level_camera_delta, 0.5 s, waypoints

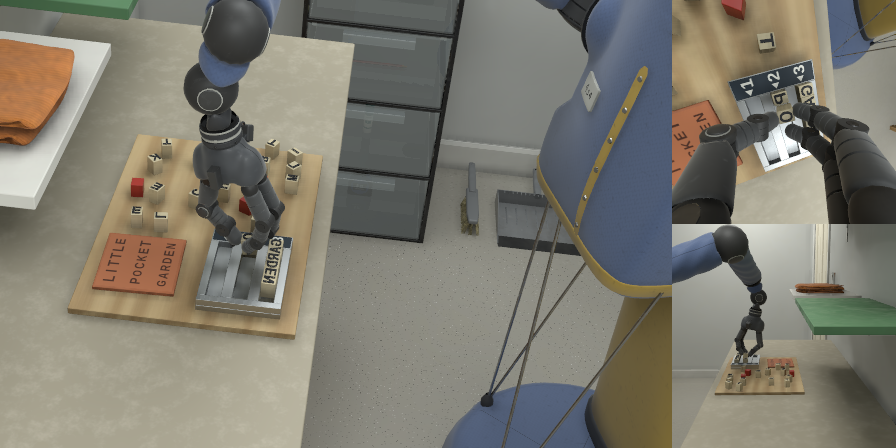R -48 1070 1356, 21 98 -1, 91 -20 -37, 11, tips 0 -17 176, 15 20 178, -15 13 176. Base. Camera 1148, 5 61 79, 100 -9 0

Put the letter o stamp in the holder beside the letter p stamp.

R497513501500500503489t500505498i500490496m500500500 B500500500
